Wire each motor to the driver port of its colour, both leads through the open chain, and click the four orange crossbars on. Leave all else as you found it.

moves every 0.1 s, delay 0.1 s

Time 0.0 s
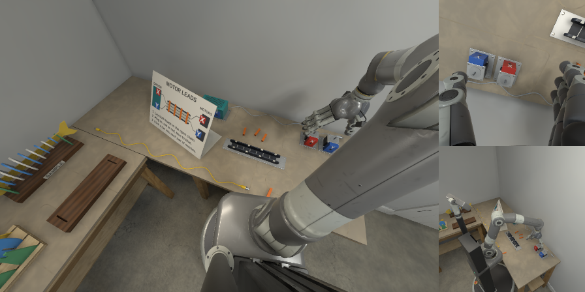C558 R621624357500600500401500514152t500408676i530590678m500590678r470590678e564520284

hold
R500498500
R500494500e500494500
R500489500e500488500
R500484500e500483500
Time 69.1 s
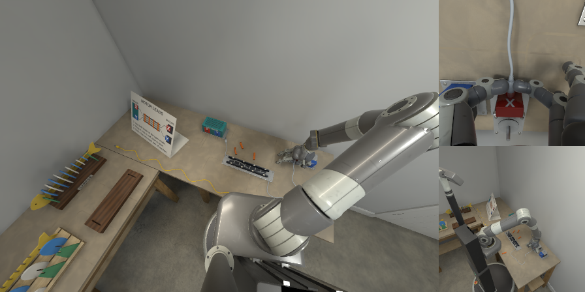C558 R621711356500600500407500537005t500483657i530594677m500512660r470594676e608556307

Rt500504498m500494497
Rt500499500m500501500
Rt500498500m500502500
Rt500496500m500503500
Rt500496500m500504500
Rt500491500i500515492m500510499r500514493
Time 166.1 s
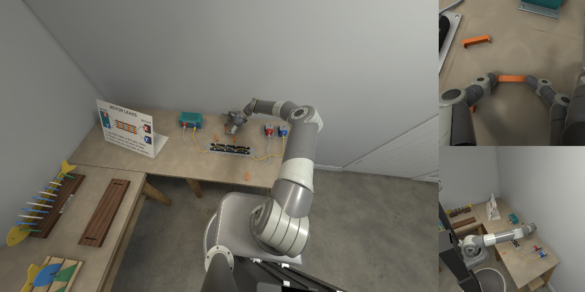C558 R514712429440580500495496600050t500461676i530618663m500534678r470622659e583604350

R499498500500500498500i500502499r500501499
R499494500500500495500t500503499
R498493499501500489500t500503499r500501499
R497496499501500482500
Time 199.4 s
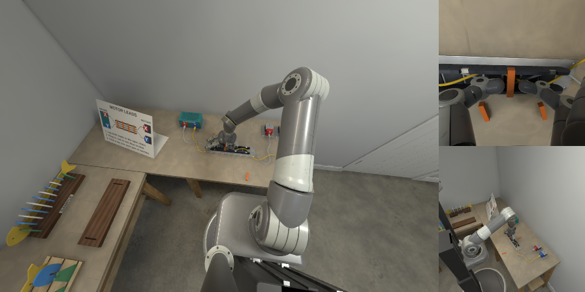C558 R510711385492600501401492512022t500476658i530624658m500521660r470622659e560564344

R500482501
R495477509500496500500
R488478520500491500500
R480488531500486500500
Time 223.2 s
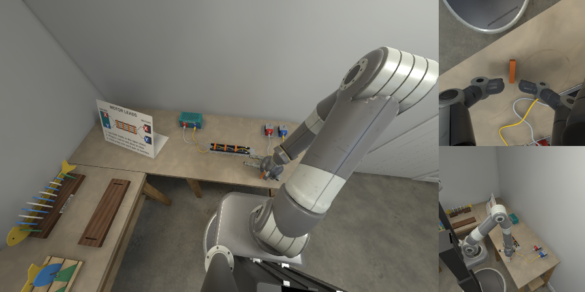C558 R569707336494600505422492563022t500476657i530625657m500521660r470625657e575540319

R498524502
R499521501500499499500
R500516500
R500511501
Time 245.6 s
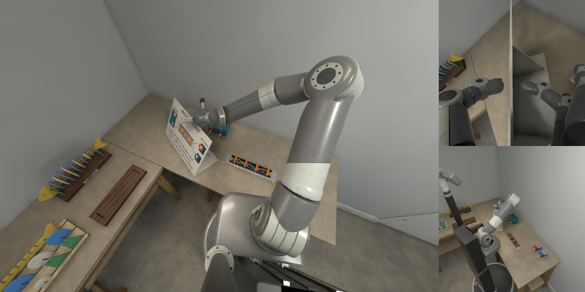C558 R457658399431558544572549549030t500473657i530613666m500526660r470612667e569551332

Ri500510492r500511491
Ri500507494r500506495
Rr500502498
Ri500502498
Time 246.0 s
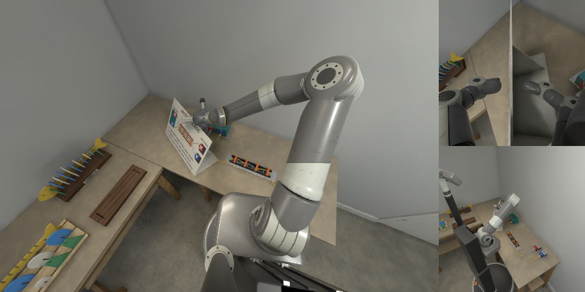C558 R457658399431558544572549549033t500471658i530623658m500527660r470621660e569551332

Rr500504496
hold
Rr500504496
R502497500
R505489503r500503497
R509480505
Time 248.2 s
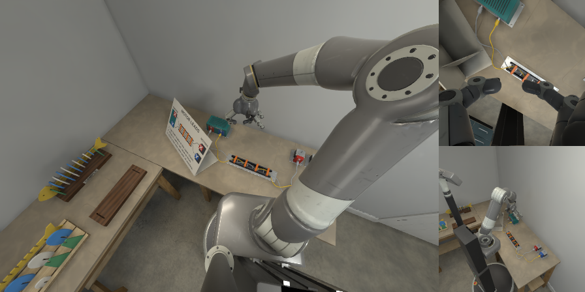C558 R530643379496600504599504509033t500471658i530624657m500527660r470617664e564524297

R512501496496500495500r500505496
R503501499498500498500r500505496
R500500500r500505496
Rr500505496
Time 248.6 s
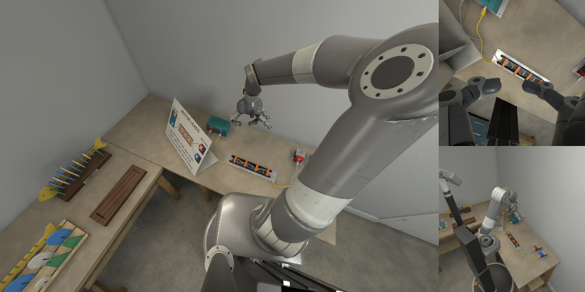C558 R534643378500600500600500510033t500471658i530624657m500527660r470621660e563524298

R500500500
hold
Rr500502498
hold
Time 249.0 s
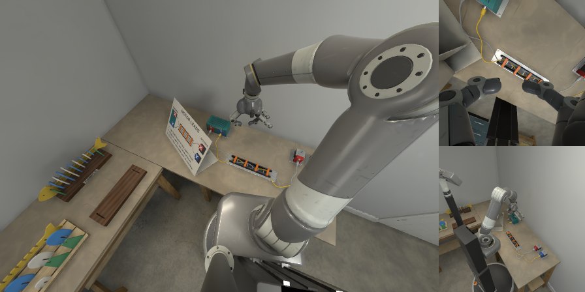C558 R534643378500600500600500510033t500471658i530624657m500527660r470623659e563525298

hold
hold
hold
hold
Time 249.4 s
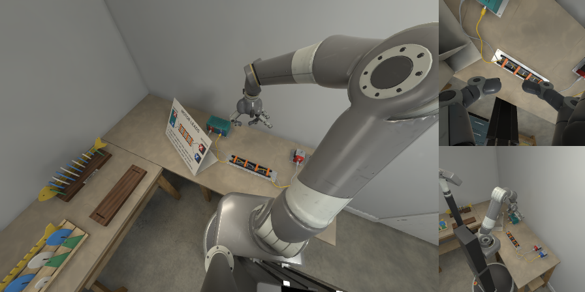C558 R534643378500600500600500510033t500471658i530624657m500527660r470623659e563525298

done
